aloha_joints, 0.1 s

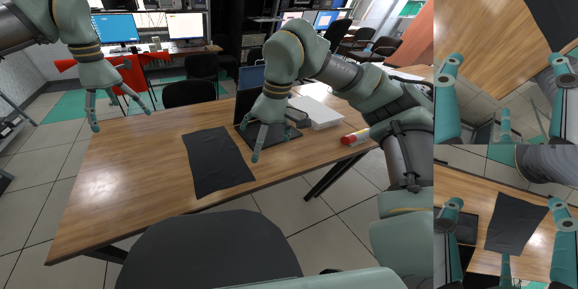R joints 97 40 -70 116 -129 141 115, 416 -179 997, 0 0 -100, 0 100 0, 142, tips 0 -82 147, 71 41 147, -71 41 147. L joints 116 39 -96 84 -117 129 -90, 524 250 1052, 0 0 -100, 0 -100 0, 142, tips 0 82 147, 71 -41 147, -71 -41 147. Torso joints 265. Base. Head -6 45. Camera 107 -9 1303, 70 -7 -71, -10 -99 0
[2.025, 0.685, -1.668, 1.471, -2.046, 2.248, -1.571, 1.00, 0.000, 0.082, 0.147, 0.071, -0.041, 0.147, -0.071, -0.041, 0.147, 1.686, 0.695, -1.217, 2.021, -2.249, 2.461, 2.006, 1.00, 0.000, -0.082, 0.147, 0.071, 0.041, 0.147, -0.071, 0.041, 0.147, 0.265, 0.000, 0.000, 0.000, -0.105, 0.784]

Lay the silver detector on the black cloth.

[2.025, 0.687, -1.668, 1.474, -2.046, 2.248, -1.571, 1.00, 0.000, 0.082, 0.147, 0.071, -0.041, 0.147, -0.071, -0.041, 0.147, 1.686, 0.694, -1.216, 2.022, -2.249, 2.462, 2.008, 1.00, 0.000, -0.082, 0.147, 0.071, 0.041, 0.147, -0.071, 0.041, 0.147, 0.265, 0.023, -0.055, -0.001, -0.106, 0.784]
